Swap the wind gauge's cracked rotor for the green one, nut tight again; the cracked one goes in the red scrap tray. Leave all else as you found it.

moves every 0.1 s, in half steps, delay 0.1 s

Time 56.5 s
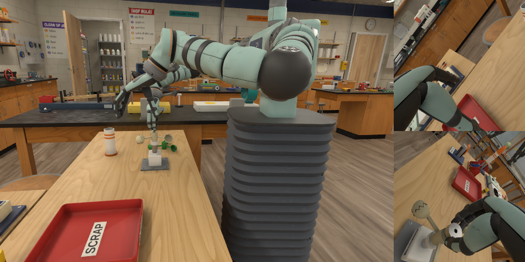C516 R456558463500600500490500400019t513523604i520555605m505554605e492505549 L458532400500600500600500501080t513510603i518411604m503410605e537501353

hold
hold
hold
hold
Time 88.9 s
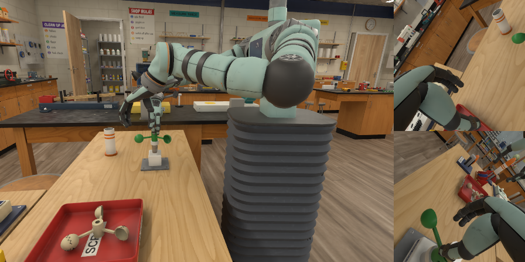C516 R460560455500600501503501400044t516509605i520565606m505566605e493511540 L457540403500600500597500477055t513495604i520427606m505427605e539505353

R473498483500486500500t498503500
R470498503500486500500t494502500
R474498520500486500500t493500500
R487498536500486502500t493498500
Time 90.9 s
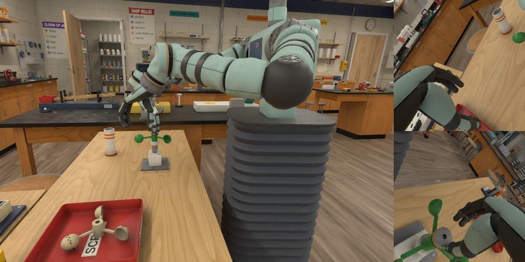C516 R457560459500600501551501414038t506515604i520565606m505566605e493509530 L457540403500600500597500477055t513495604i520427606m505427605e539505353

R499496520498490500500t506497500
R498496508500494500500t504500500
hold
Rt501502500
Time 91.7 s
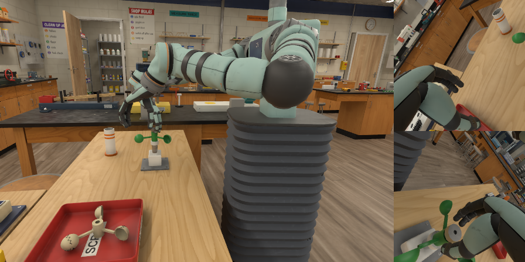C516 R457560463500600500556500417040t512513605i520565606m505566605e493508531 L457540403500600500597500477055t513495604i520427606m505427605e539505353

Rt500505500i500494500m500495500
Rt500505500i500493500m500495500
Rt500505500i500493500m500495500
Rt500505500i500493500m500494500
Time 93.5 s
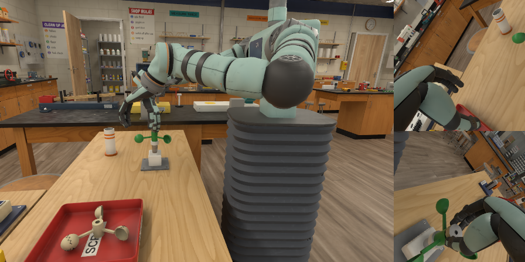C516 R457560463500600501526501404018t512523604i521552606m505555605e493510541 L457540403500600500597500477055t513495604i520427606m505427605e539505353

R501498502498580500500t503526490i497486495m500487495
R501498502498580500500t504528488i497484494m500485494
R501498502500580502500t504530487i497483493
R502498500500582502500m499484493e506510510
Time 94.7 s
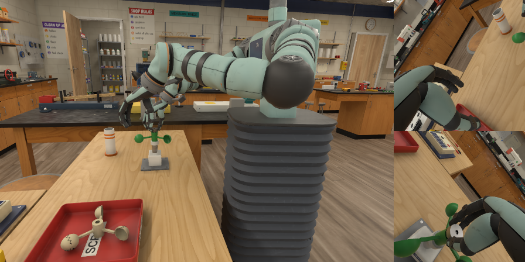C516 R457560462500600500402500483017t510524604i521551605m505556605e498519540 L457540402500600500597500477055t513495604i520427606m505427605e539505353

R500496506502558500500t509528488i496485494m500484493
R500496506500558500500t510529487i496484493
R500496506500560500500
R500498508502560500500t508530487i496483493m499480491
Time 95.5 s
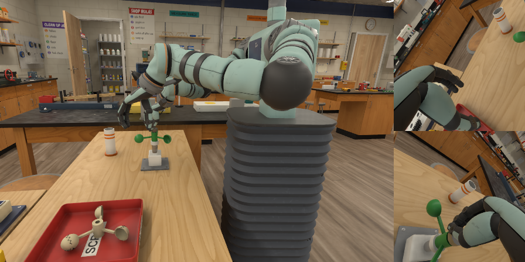C516 R455560461500600500411500546000t522542599i519545604m507553605e505525521 L456541402500600500597500477055t513495604i520427606m505427605e539505353

Rm498485493
R514494510t495508496i498492496m498488494
R512492509t492489504i499506501m498503499
R513488507t490466507i500525502m499521501
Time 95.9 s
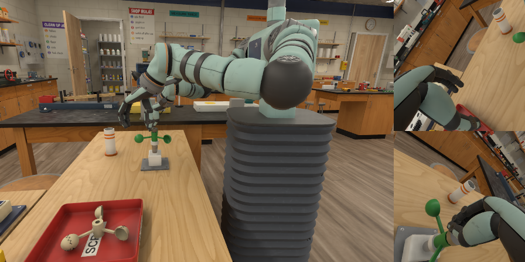C516 R455560462500600501411499546000t524542599i521546604m506553605e505526521 L457540402500600500597500477055t513495604i520427606m505427605e539505353

R513486507t489457506i500533501m501527500
R511484507t486452503i499530500m499525500e494492500
R505482503t488463496i498516498m499513499
R500466502t496488498i499505499m499504500e488484497
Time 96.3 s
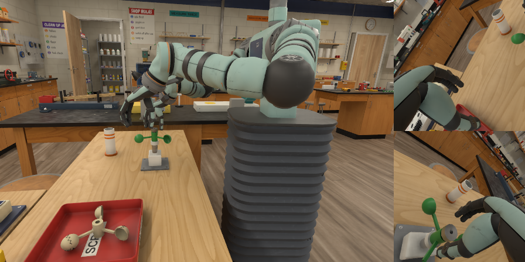C516 R457557463500600500411499546072t512495604i520580606m506580605e505525521 L458540403500600499597500477055t513495604i520427606m505427605e539505353

R498446500t500502500e484478498
R500434500t502507501e488480491
R503428503t502505501e488478489
R505434503e485472494
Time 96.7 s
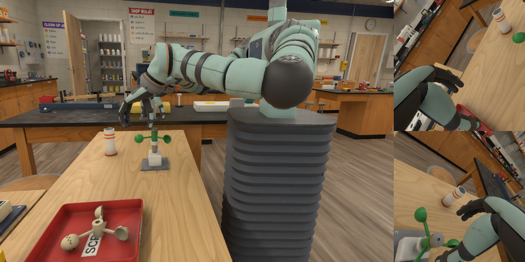C516 R456544463500600501411500546071t512497604i520580605m505581606e502521520 L457540402500600500597500477055t513495604i520427606m505427605e539505353

R505448503e482470497
R503468503e485476500
R501486502
hold
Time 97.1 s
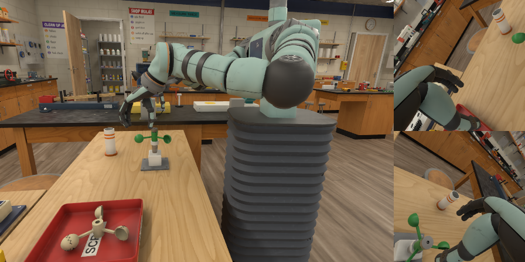C516 R456537463500600501411500546070t513498605i520580605m505581606e499516520 L457540403500600500597500477055t513495604i520427606m505427605e539505353

hold
hold
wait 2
R505494503
hold
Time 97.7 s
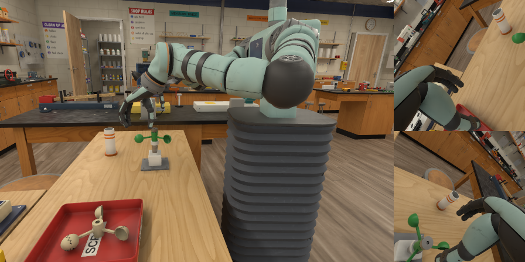C516 R456537463500600501411500546070t513498605i520580605m505581606e499516520 L457540403500600500597500477055t513495604i520427606m505427605e539505353

hold
hold
hold
hold
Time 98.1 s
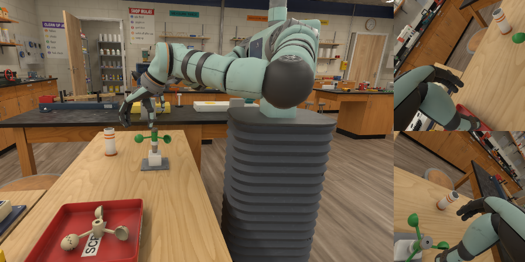C516 R457536463500600501411500546070t513498605i520580605m505581606e499517520 L457540403500600500597500477055t513495604i520427606m505427605e539505353

hold
hold
hold
hold
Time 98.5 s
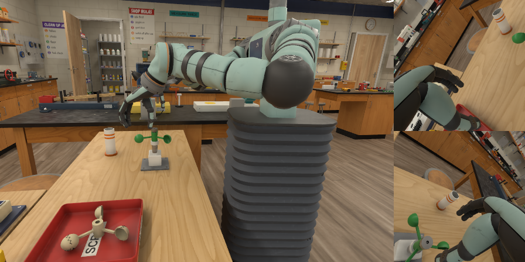C516 R457536463500600501411500546070t513498605i520580605m505581606e499517520 L457540403500600500597500477055t513495604i520427606m505427605e539505353

done
